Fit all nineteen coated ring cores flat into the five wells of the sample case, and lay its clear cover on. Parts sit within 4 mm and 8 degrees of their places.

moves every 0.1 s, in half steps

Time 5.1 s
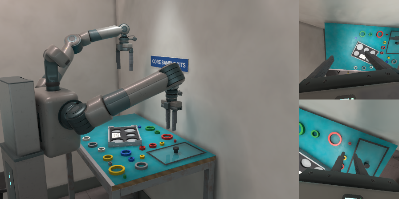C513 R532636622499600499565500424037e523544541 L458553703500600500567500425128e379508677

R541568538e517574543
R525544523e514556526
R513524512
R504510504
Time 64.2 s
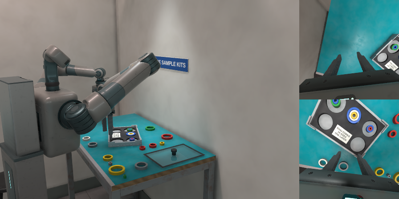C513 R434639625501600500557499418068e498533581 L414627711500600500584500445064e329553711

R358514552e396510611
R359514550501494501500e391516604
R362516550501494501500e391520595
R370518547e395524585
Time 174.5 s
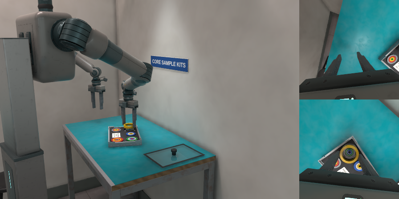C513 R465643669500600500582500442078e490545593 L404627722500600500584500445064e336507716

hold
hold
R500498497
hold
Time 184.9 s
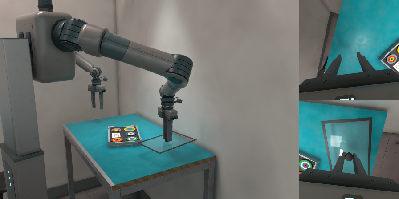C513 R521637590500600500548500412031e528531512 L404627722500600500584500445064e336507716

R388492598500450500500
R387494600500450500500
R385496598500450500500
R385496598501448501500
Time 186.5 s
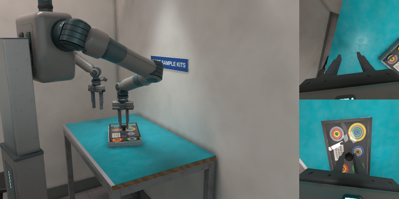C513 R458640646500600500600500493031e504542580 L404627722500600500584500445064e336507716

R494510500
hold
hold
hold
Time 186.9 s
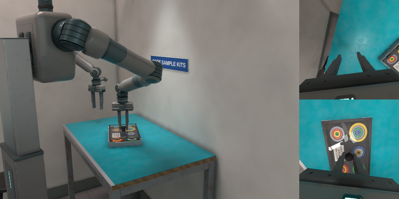C513 R458642646500600500600500493031e503543581 L404627722500600500584500445064e336507716

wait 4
R501496496
hold
R500496494
hold
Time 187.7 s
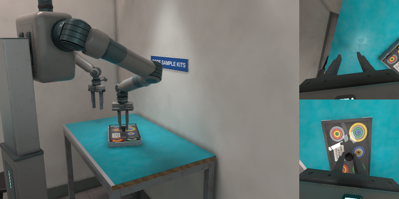C513 R458642646500600500600500493031e503543581 L404627722500600500584500445064e336507716

hold
hold
R501500499
R500504500
R500508500
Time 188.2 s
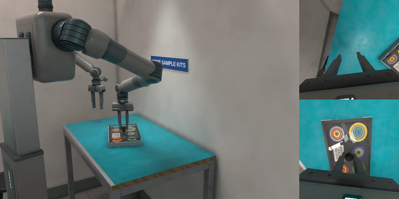C513 R458642646500600500600500493031e503543581 L404627722500600500584500445064e336507716

R499510499
R500510497
R500510497
R500508497
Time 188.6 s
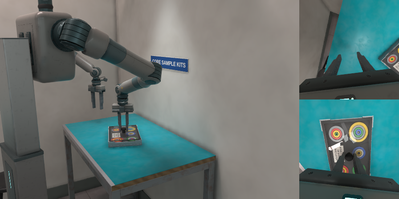C513 R458645646500600500600500493031e502544581 L404627722500600500584500445064e336507716

hold
hold
R500498497
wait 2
R500500497500500500515
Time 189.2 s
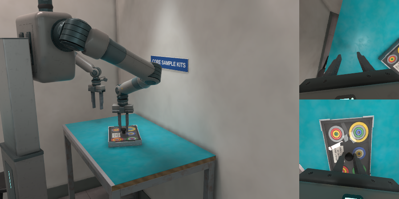C513 R458645646500600500600500493031e501545581 L404627722500600500584500445064e336507716

hold
hold
hold
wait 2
R500486497501500499540
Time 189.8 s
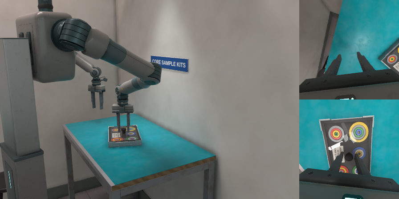C513 R458645646500600500600500493046e501545581 L404627722500600500584500445064e336507716

R500472497501500499540
R500446494500500500540
R502424489500500500540
R511410467500500500535
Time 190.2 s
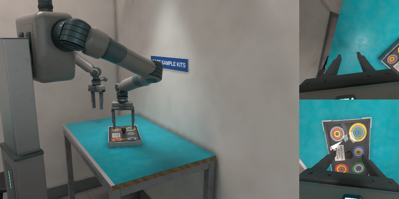C513 R458639646500600500600500493121e504541581 L404627722500600500584500445064e336507716

R521410441
R532420412
R537432398
R536444395
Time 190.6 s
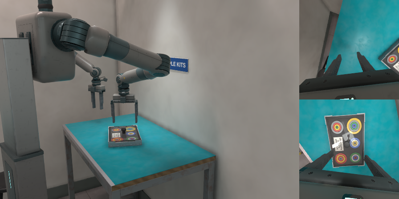C513 R462626635501600500600499493128e513533572 L404627722500600500584500445064e336507716

R534454404
R525466422
R517476445
R510486468
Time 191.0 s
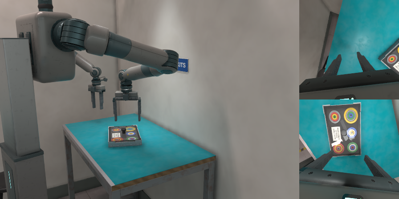C513 R467620622501600500600500493128e521528561 L404627722500600500584500445064e336507716

hold
hold
hold
hold
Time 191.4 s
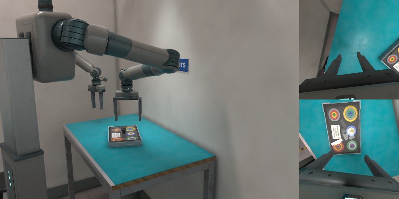C513 R468619621500600500600500493128e522527560 L404627722500600500584500445064e336507716

hold
hold
hold
hold
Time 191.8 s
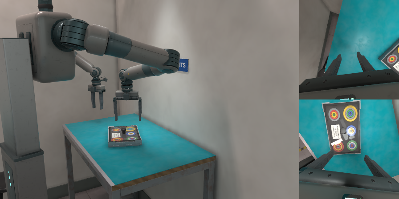C513 R468619621500600500600500493128e522527560 L404627722500600500584500445064e336507716

hold
hold
hold
hold
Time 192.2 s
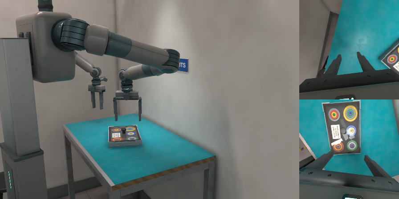C513 R468619621500600500600500493128e522527560 L404627722500600500584500445064e336507716

done
